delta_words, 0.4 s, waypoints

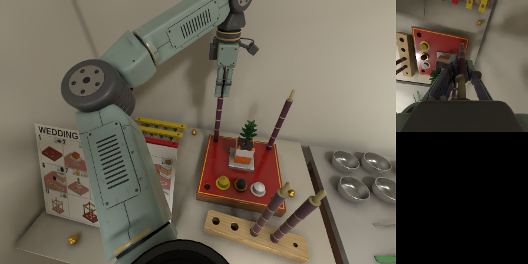R 77 291 498, -1 100 0, 2 0 100, 18. Base. Head -14 44. Camera 1346, 0 70 72, 100 0 0

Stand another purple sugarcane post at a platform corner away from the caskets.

R down 7 away 1 close 7 B500500500
